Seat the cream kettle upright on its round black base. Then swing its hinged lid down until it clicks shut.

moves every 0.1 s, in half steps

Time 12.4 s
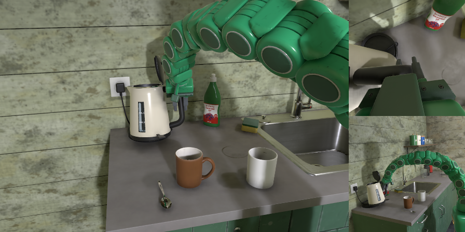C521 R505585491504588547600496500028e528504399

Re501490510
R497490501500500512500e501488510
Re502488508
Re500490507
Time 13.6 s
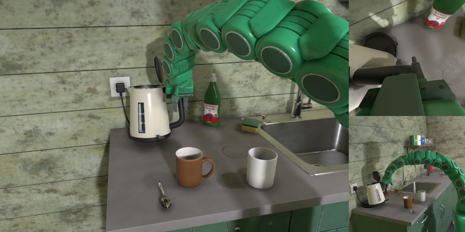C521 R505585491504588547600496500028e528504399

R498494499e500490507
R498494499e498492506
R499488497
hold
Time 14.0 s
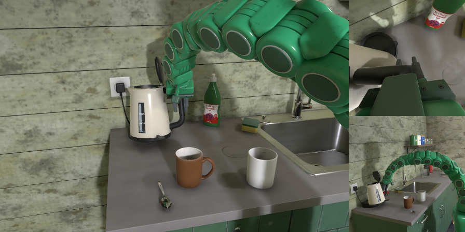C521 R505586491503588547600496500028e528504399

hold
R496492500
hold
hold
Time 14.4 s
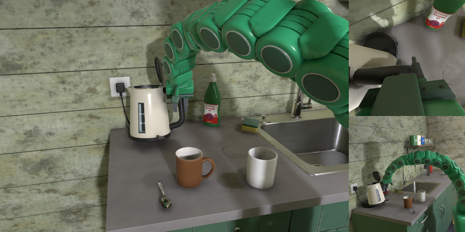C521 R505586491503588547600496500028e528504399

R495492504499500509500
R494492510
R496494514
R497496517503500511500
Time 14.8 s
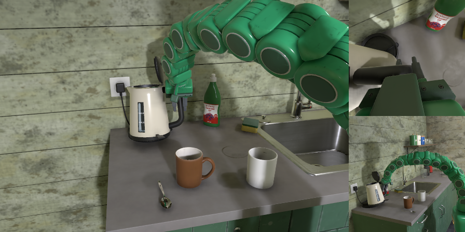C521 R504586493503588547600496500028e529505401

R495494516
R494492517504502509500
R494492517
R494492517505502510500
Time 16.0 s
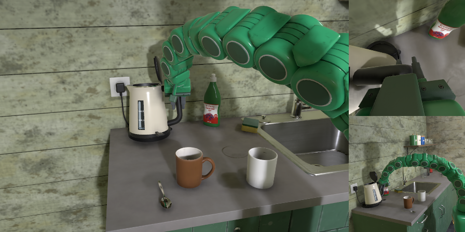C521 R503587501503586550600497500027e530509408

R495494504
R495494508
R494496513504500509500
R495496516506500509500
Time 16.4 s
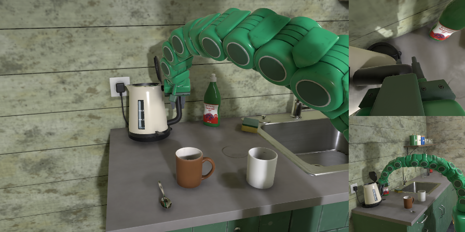C521 R502587503502586551600497501027e530510409

R497498517505502510500
R495498518505502510500
R495498518506502509500
R494498517
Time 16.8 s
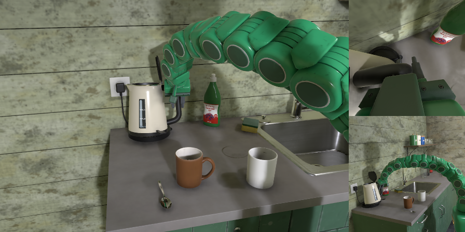C521 R502587507501584555600498501028e531512411

R496500514504502509500
R498498511
hold
R496498502
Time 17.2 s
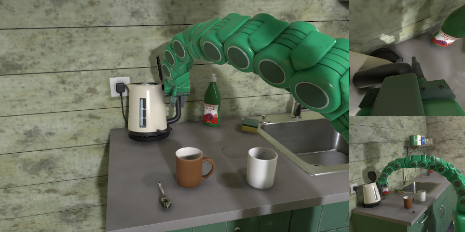C521 R502587509501583555600498501027e531513412

hold
hold
R497498501502502508500
R496498502502500508500
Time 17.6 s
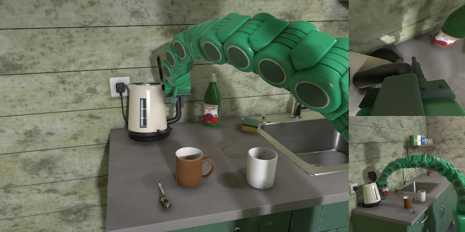C521 R502588509500583556600499502027e531513412

R496496502501500506500
R494496501501500506500
R496498502503498507500
R496498502503496507500
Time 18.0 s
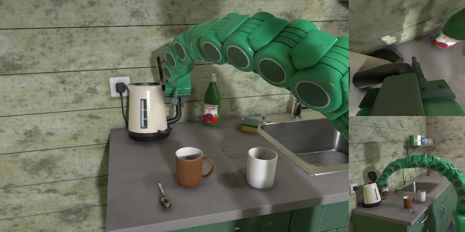C521 R502588509499581558600498504027e531513411

R496498502503496507500
R496498502503496507500
R498498503501496506500
R499498502500496507500
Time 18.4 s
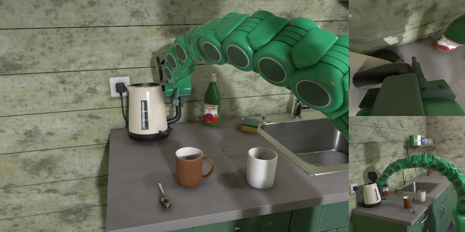C521 R501588510496580560600498509027e531513410

R499498502500498507500
R497496501501498506500
R497496501
R497498501498500506500
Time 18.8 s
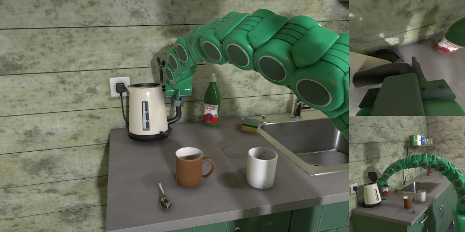C521 R502588510495579562599498511027e531512410

R497498501498500506500
R497496498
hold
hold
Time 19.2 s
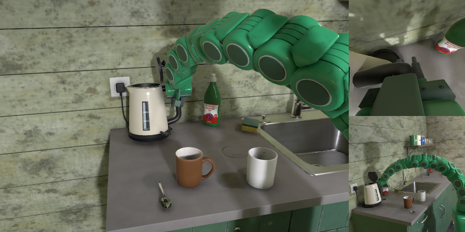C521 R502588510494578562599498512027e531512409

hold
R497498498
hold
hold
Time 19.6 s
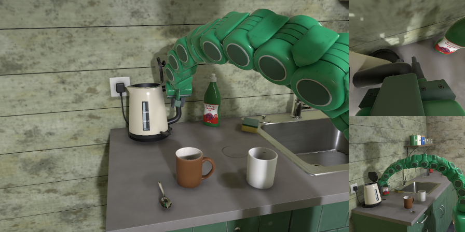C521 R502588510495578562599498512027e531512409

R496498500
R496498500498502503500
hold
hold
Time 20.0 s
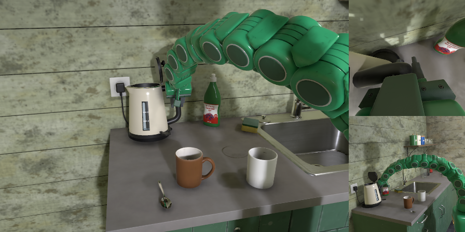C521 R501587510495578562599497512027e531512409

R497502498
hold
hold
R496508502497502493523
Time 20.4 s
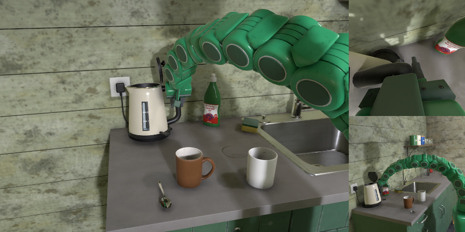C521 R501588510495578562599497512027e531512409

hold
hold
hold
hold
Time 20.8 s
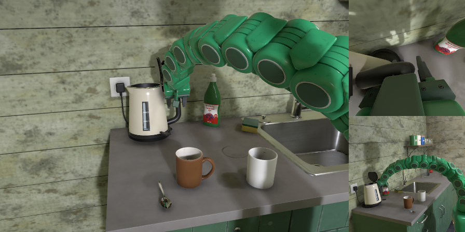C521 R500588510497578562599495512050e530514410

hold
R505502496
R505500492
R506498487
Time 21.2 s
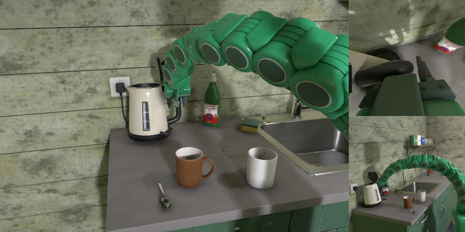C521 R501588509497579562599495511050e530513409

R507494485
R504492486
R502494489
hold
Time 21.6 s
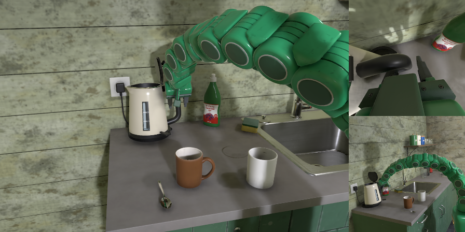C521 R502587507497579562599495511050e529511406

R501498498
hold
hold
R503492488
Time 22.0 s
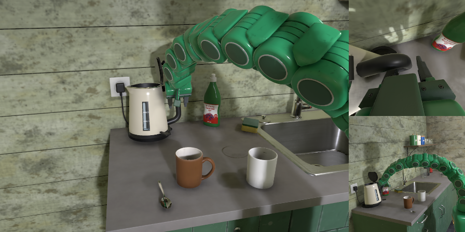C521 R502586507498579561599495511050e529511406

R504486474
R504480460
R503480450498500499496
R497486441500500500500
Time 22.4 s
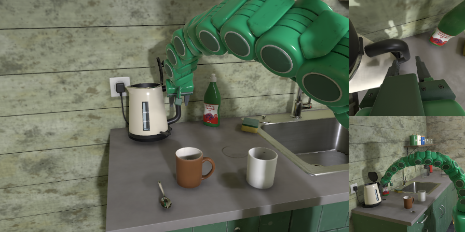C521 R503582497497579561599495511046e527505398

R489494434502502501493
R477508431505502503500
R470526431505502503496
R457524437505502503500
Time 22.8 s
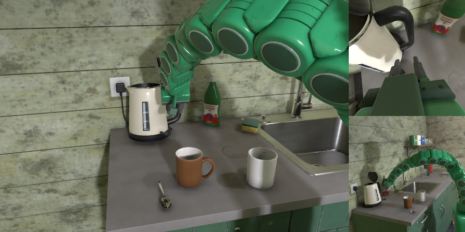C521 R498585482496576565599497510035e521503382

R448524444503504502500
R438522456503504502500
R433522467503502502500
R432518473502500504500
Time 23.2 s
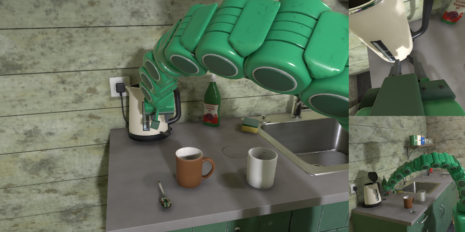C521 R484590473496574567600498507035e511510371

R433518479
R448518496502502501500
R463518514e488520523
R481514523e496504536
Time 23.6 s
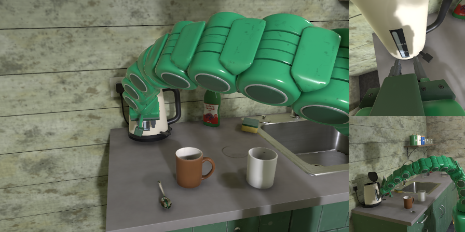C521 R473594473496573568600499506035e506517371

R493512526
R500508526
R498504522
R498500518
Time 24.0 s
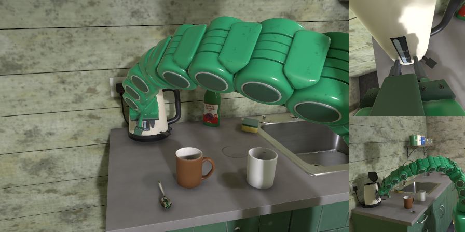C521 R473596478496574568600499507035e506518378

R499500516
R499502516
R500502519
R500502519
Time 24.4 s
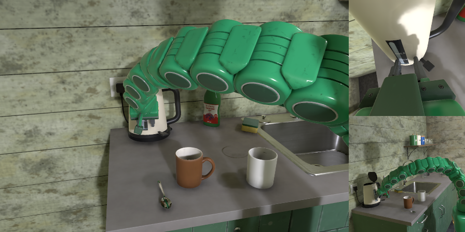C521 R473596481497574567600499506035e507519381

R498502518
R497502519
R499502521
R500504519502498501497
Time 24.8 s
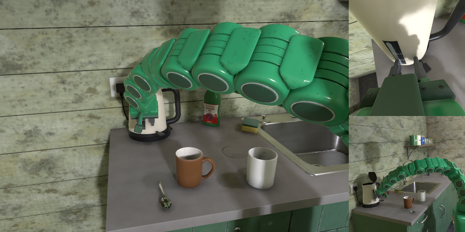C521 R472596484496574568600499507034e508520384

R501504517502500501497
R501504517
R500504514
hold
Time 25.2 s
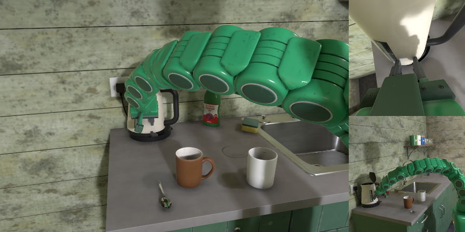C521 R472597486496573568600499507033e509522387

hold
hold
R497500498500504500500
R491500492500510500500
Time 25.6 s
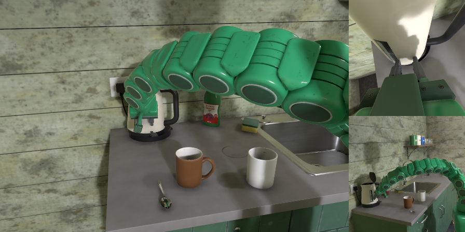C521 R471597485497573568600500505033e509522387

R483500489500516500500e483508504
R478500491500522500500e477508514
R476500497500528500500e480518528
R477500502500530500500e480528539
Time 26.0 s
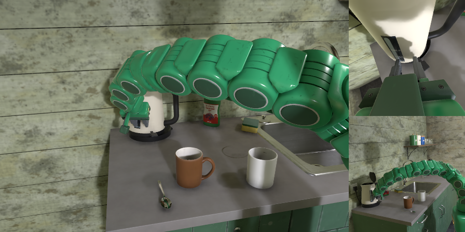C521 R466597484509573567599500487033e505525390

R476498504500528500500e479530541
R478500505500526500500e476534542
R483498508502526501500e473536540
R483500508500526500500e467540538
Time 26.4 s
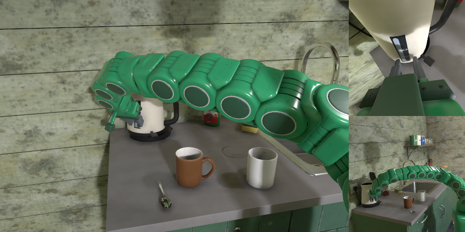C521 R462597485523573564594500467033e500532399

R480500509500526500500e460546537
R481500507500526500500e456550529
R483500508500524500500e450550523
R485500512501522498500e446552518
